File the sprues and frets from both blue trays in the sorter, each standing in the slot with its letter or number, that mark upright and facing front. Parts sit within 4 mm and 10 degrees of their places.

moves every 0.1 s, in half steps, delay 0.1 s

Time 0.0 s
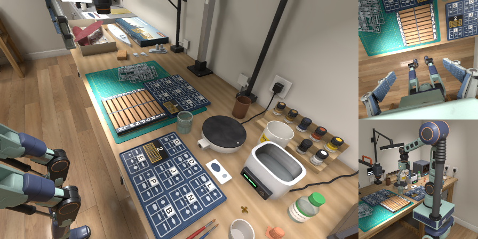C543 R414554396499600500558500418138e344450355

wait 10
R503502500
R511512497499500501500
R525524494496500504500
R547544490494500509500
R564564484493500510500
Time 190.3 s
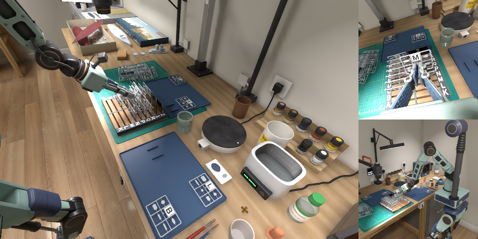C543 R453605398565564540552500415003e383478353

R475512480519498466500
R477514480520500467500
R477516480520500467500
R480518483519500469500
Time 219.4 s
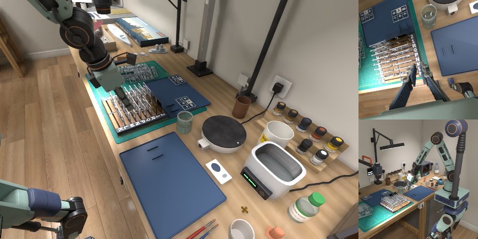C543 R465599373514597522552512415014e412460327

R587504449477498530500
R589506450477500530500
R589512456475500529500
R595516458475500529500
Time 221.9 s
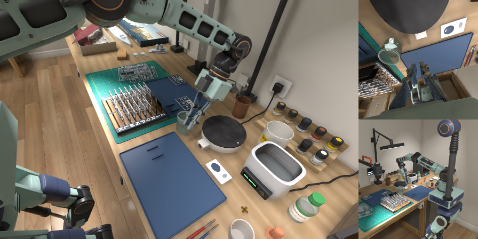C543 R517608369461589477550500414014e466516359

B529536500
B530536500
B529535500
B528534500
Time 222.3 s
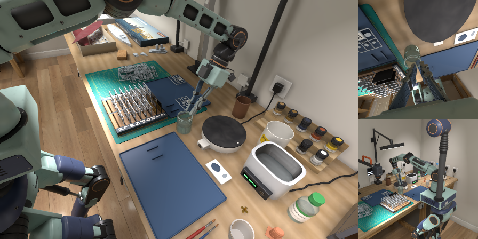C543 R519608387461589477550500414014e468516374

B526531500
R500500500 B524529500
B520524500
B517520500
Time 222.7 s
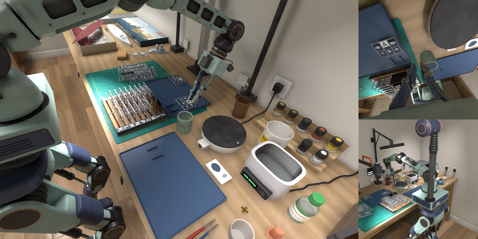C543 R522608406461589477550500414014e471516396

B513515500
B508510500
hold
hold
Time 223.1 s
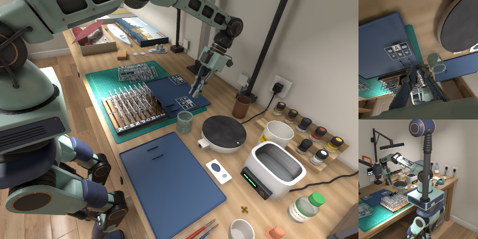C543 R523608414461589477550500414014e472516402

hold
hold
hold
R496508507
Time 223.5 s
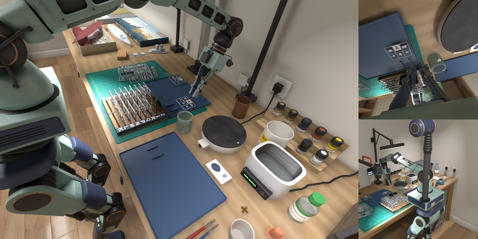C543 R523608414461589477550500414014e472516401

R491520516
R484536534
R479550545
R474558551502500501500
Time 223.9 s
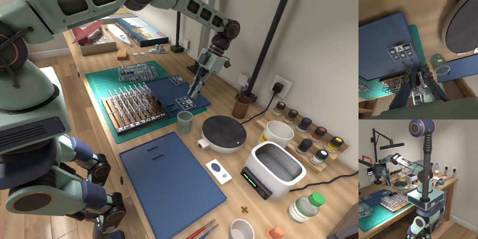C543 R521612417461589477550500414014e472519403

R475558550
R484548537
R492538522
R495526509
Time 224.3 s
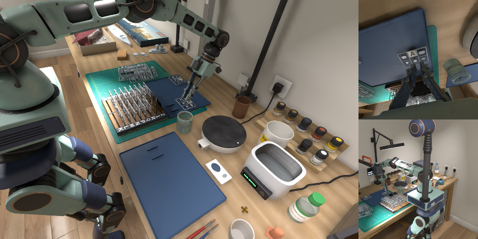C543 R516625428460589477550500414014e471530407

R497520503
R500512500
hold
hold
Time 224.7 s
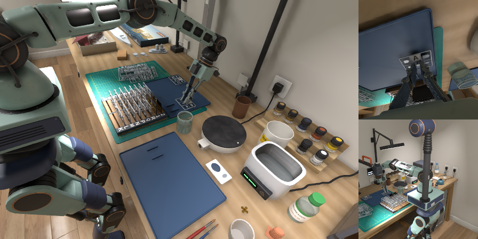C543 R516629429460589477550500414014e471532407

R500498500500500500486
hold
hold
hold
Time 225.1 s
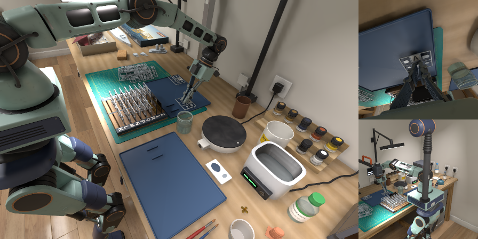C543 R516629429460589478550501414004e471532407

hold
hold
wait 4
R498502499
hold
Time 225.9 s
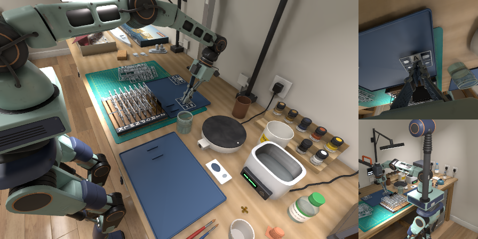C543 R516629429460589477550501414003e471532407

hold
hold
R500490500
R500474500
R500448500
